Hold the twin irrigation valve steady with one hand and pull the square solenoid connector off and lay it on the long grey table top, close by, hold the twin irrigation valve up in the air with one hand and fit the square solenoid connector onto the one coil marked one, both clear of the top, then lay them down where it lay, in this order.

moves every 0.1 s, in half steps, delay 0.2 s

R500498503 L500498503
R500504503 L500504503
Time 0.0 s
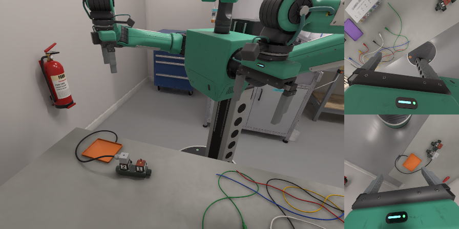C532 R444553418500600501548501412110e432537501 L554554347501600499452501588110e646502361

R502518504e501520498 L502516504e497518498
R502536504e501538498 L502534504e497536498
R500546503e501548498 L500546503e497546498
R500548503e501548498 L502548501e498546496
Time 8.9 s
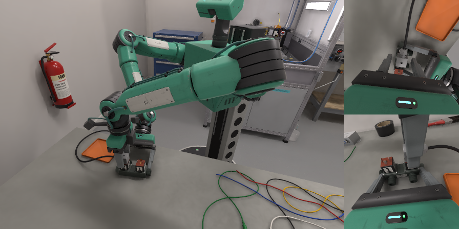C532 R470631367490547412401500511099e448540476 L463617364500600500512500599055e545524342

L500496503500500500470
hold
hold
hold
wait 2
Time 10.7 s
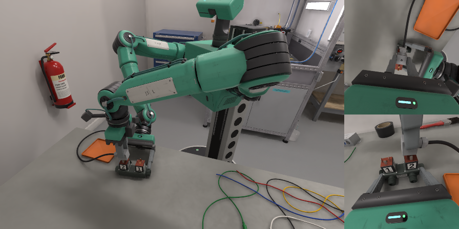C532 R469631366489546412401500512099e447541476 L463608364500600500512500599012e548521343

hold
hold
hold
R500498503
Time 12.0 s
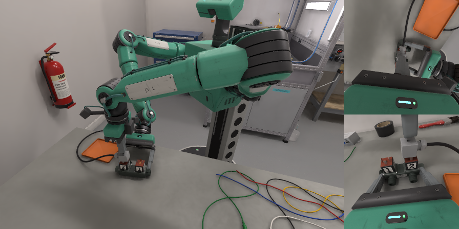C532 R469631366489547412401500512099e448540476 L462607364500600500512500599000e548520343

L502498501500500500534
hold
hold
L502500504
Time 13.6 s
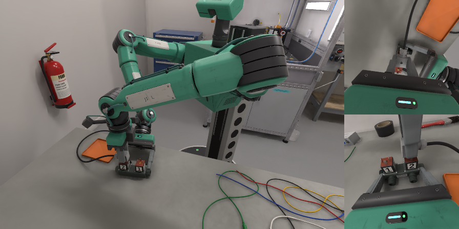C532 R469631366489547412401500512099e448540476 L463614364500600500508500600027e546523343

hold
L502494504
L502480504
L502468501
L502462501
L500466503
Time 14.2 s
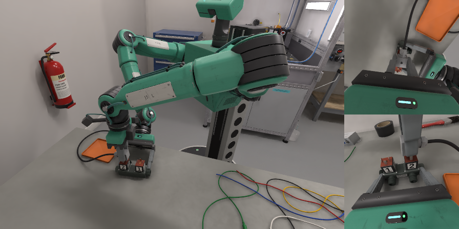C532 R469631366489547412401500512099e448540476 L463610364500600501508499600027e547521343

L500480503
hold
hold
L501498480499510504500
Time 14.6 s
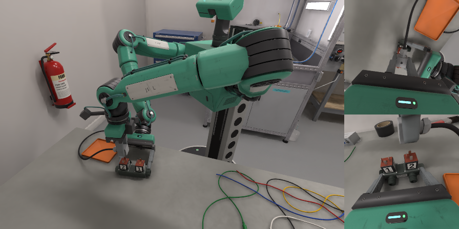C532 R469631366489547412401500512099e448540476 L463607364500600500508500600027e548520343

L501498457500520510500
L500500439502528514500
R502498501 L501508432502532514500
L500530439500528513500
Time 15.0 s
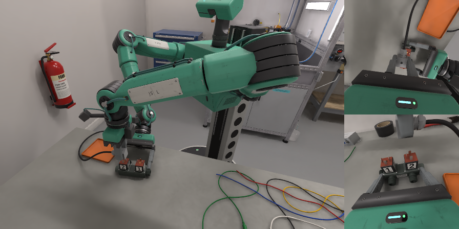C532 R469631367489547412401500512099e448540476 L463607354493600502524500597027e553523339

L499554453500520510500
L499570476501512506500
L501576493
L503568502
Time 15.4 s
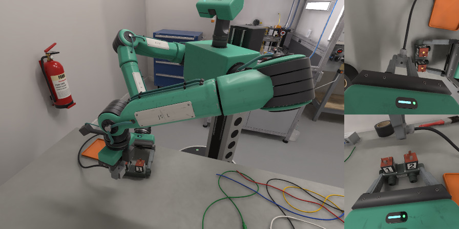C532 R469631366489547412401500512099e448540476 L462617345488599504536500593027e556531334

L502554504
L502540504
L500524503
L502510501
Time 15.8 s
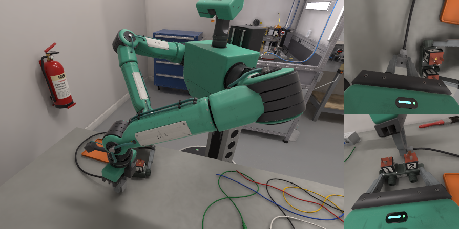C532 R469631366489547412401500512099e448540476 L462630345488599504536501593027e554536334

L502502501500500500540
L502500501499500502540
L500500503499500502539
L500496503500500500500
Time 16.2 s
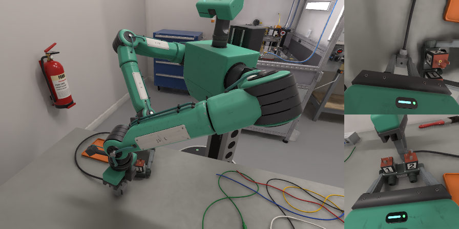C532 R469631366489547412401500512099e448540476 L463632345488599504536501593053e553537333

hold
hold
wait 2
L500494503498500499500
L500478503498500493500
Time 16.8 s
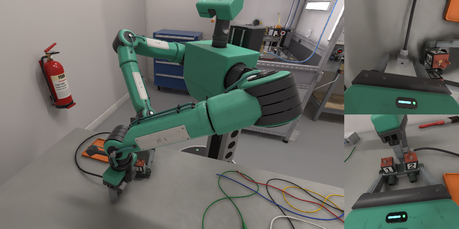C532 R469631366489547412401500512099e448540476 L463632345488599504536501593070e553537333

L500462503496500486500
L498454503495500483500
L499458504494500485500
L500472503
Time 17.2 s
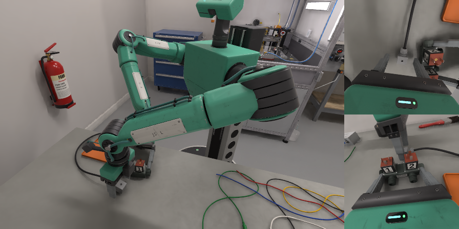C532 R469631366489547412401500512099e448540476 L462626345496600502536500593070e550534336

L500490503498500496500
L502498501
hold
R502494501 L502498501500500503490
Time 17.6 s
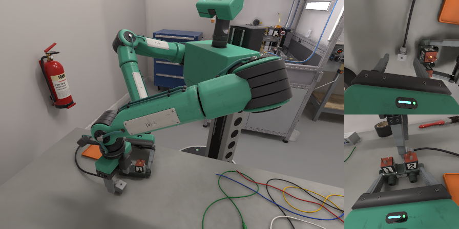C532 R469631366489547412401500512099e448540476 L462622345500600500536500593070e548532338

R500478503 L503502502503500510500
R503456505 L503506502506498518500
R510434513 L505508504510498526500
R518422522 L505510504510500529500
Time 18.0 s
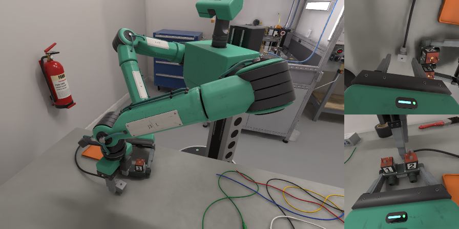C532 R469627367489547412401500512099e448537477 L462624345493600502536500593060e552533335

R522416530 L503516502508500525500
R524416534500500500500 L499522504508498516500e513510493
R525418536 L495524506
R525420536 L493520505500500503460
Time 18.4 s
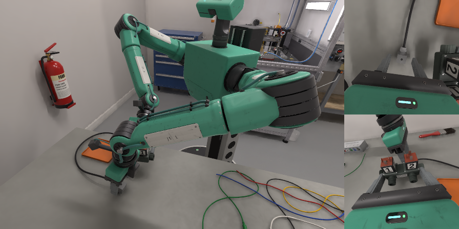C532 R474608373489547413401500512099e452520483 L462628345476597509535500594060e560536332

R522434530 L498514503499500502460
R517452521 L500502503499500502460
R510474510 L500498503500500500466
R503488505500500500500
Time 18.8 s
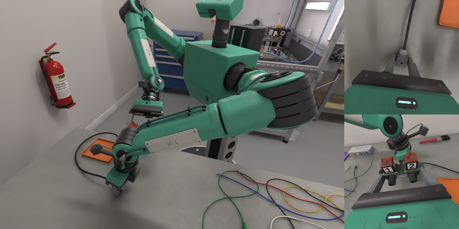C532 R478597378489547413401500512099e458507489 L462631346475596509535500594027e559537332

L500498503
hold
R500496503499500502500
hold
L500494503
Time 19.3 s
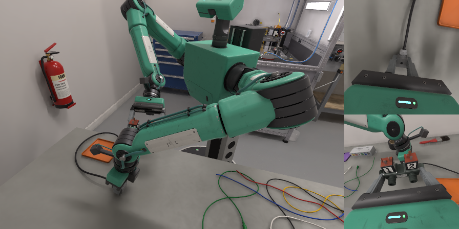C532 R478596378489548413401500512099e459506489 L462631346475596509535500594027e559537332

L498478509503504502500
L495456516508510503500
L491428524512516507500e510482503
L486404530518522509500e513480503
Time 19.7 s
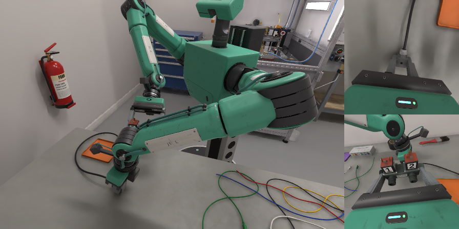C532 R478596378489548413401499512099e459506489 L461628347475596512537499593027e560537331

L483388538523526510500
L483382540524528511500
L483376540524528511500
L484374543524528511500
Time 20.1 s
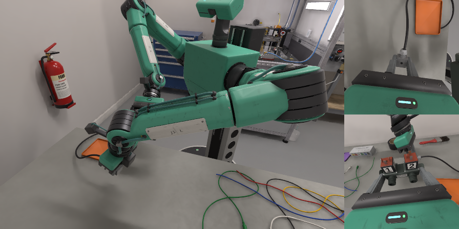C532 R478596378489548413401499512099e459506489 L458605354472590532555488583027e564534331

L484374543524528511500
L484376543523528513500
L485376542523528513500
L486376540524526511500
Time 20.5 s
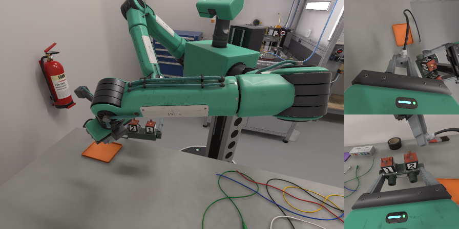C532 R478596378489548413401499512099e459506489 L454578362473581552572481567027e562532333

L489382537524510511500
L491394531520486511500
R503496502 L499430514513456506500
L504468498506434499500e573488489
